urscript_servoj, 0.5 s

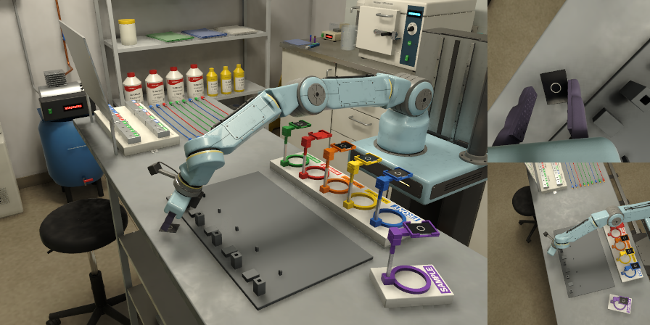R joints 2 77 22 35 -67 64 -135, 850 -10 27, 37 -30 -88, -62 -78 0, 41. Torso joints 579. Base. Camera 1141 864 612, -45 -78 -44, -87 50 -1
servoj([0.0360, 1.3401, 0.3891, 0.6079, -1.1656, 1.1188, -2.3640])
rq_move(109)
set_torso([0.579])
set_base([0.000, 0.000, 0.0000])

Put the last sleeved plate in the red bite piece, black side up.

servoj([0.0306, 1.3660, 0.3860, 0.5870, -1.1641, 1.1097, -2.3605])
